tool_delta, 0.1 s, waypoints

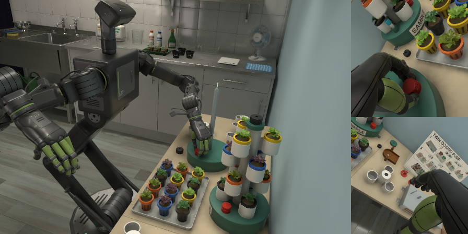R -284 418 564, 0 100 -2, 95 0 -33, 96, tips 15 -12 123, 21 106 124, 4 106 125, -13 107 122, -28 104 102. L 138 657 1008, 3 100 -2, -50 3 87, 23, tips 15 -29 123, 24 -66 125, 6 -67 124, -10 -43 56, -22 -42 51. Base. Camera 734, 2 44 90, 100 -6 0

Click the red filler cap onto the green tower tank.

R499502500500500500500t500500500i500500500m500500500r500500500 L501507515496502500486t503471489i497516495m500517494r500500500l500500500 B500500500
